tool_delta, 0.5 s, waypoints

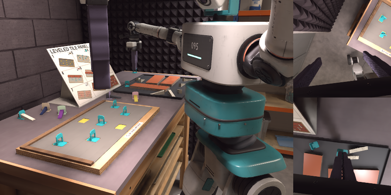R -79 278 1496, 0 100 0, 39 0 92, 3. L -85 84 410, 0 100 0, -24 0 97, 128. Base. Camera 1277, 0 31 95, 100 1 0

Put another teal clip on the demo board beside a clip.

R470319497500500499497 L500500500 B500500500
